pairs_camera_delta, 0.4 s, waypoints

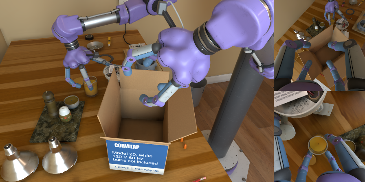R -235 -46 996, 23 79 57, -91 38 -16, 177, tips 0 -150 153, 40 -2 189, -3 47 178, -44 -1 187. L 26 -32 537, -57 35 74, 9 -87 48, 87, tips 0 53 179, 53 0 178, 0 -53 178, -53 0 178. Camera 678, 1 -77 -64

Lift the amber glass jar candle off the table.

R: position x=-1 y=+0 z=-1 rotation rx=-0.2 ry=+0.0 rz=+0.1 grip=+6 thumb thumb_x=+0 thumb_y=+2 thumb_z=+2 index index_x=+8 index_y=+2 index_z=+0 middle middle_x=+3 middle_y=+7 middle_z=+1 ring ring_x=-7 ring_y=+1 ring_z=-1 | L: position x=+0 y=+0 z=+0 grip=-1 thumb thumb_x=+0 thumb_y=+0 thumb_z=+0 index index_x=+0 index_y=+0 index_z=+0 middle middle_x=+0 middle_y=+0 middle_z=+0 ring ring_x=+0 ring_y=+0 ring_z=+0
